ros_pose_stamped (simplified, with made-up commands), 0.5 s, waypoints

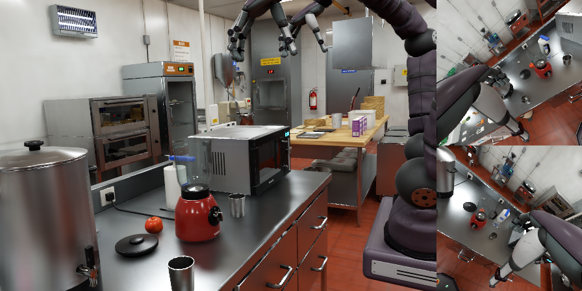R 409 -63 635, 0 0 -100, 100 0 0, 114, tips 15 -24 137, 21 109 141, 4 109 141, -13 110 136, -28 111 118. L 386 300 607, 0 0 -100, -100 0 0, 114, tips 15 24 137, 21 -109 141, 4 -109 141, -13 -110 136, -28 -111 118. Camera 65 1056 537, 52 -84 -17, -86 -51 -6
right_pose: {position: {x: 0.4090, y: -0.0627, z: 0.6351}, orientation: {x: 0.707, y: 0.707, z: 0.000, w: 0.000}}
right_gripper: {position: 0.1142}
right_thumb: {thumb_x: 0.0151, thumb_y: -0.0244, thumb_z: 0.1374}
right_index: {index_x: 0.0211, index_y: 0.1092, index_z: 0.1406}
right_middle: {middle_x: 0.0039, middle_y: 0.1095, middle_z: 0.1405}
right_ring: {ring_x: -0.0126, ring_y: 0.1100, ring_z: 0.1359}
right_little: {little_x: -0.0281, little_y: 0.1111, little_z: 0.1182}
left_pose: {position: {x: 0.3864, y: 0.3001, z: 0.6067}, orientation: {x: 0.707, y: -0.707, z: 0.000, w: 0.000}}
left_gripper: {position: 0.1142}
left_thumb: {thumb_x: 0.0150, thumb_y: 0.0244, thumb_z: 0.1374}
left_index: {index_x: 0.0211, index_y: -0.1092, index_z: 0.1406}
left_middle: {middle_x: 0.0040, middle_y: -0.1093, middle_z: 0.1405}
left_ring: {ring_x: -0.0126, ring_y: -0.1100, ring_z: 0.1359}
left_little: {little_x: -0.0281, little_y: -0.1111, little_z: 0.1181}

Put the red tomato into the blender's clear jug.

right_pose: {position: {x: 0.4090, y: -0.0627, z: 0.6349}, orientation: {x: 0.707, y: 0.707, z: 0.000, w: 0.000}}
left_pose: {position: {x: 0.3859, y: 0.2999, z: 0.6071}, orientation: {x: 0.707, y: -0.707, z: 0.000, w: 0.000}}
left_gripper: {position: 0.0902}
left_index: {index_x: 0.0162, index_y: -0.1093, index_z: 0.1406}
left_middle: {middle_x: 0.0050, middle_y: -0.0475, middle_z: 0.1110}
left_ring: {ring_x: -0.0110, ring_y: -0.0487, ring_z: 0.1136}
left_little: {little_x: -0.0286, little_y: -0.0632, little_z: 0.1194}
